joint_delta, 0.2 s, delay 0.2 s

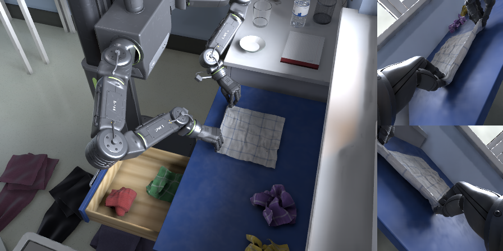R joints 76 75 -114 140 -1 -53 88, 413 -205 138, 26 7 -96, 93 23 27, 0, tips 13 34 105, 15 42 105, 5 40 107, -11 38 103, -23 40 91. L joints 88 29 -124 132 6 -68 104, 414 5 136, 24 -13 -96, -85 45 -28, 0, tips 12 -38 104, 21 -42 106, 2 -39 106, -10 -38 102, -23 -40 92. Torso joints 564. Base. Camera 606 -992 1217, -23 60 -77, 95 32 -3

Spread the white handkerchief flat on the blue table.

R628480512483738494386500t502523490i501488495m500491496r500501500l501500500 L590501544479685552438500t502481491i496512495m502507496r500500500l500500500 B500500500
